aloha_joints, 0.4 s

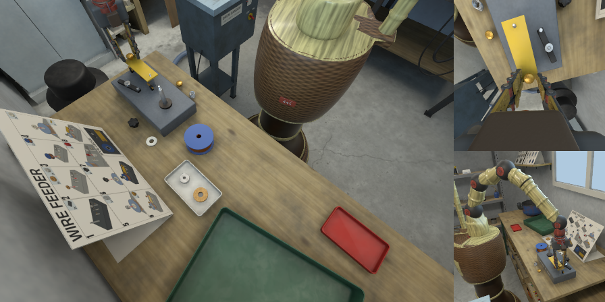R joints 65 31 32 76 0 41 -123, 308 -583 894, 0 -1 -100, 86 -52 1, 34. Torso joints 268. Camera 748 3 1438, -40 -17 -90, -43 90 2
[1.127, 0.540, 0.552, 1.324, -0.002, 0.712, -2.153, 0.26, 0.268]

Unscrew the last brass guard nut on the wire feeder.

[1.127, 0.542, 0.551, 1.322, -0.005, 0.715, -1.154, 0.26, 0.268]
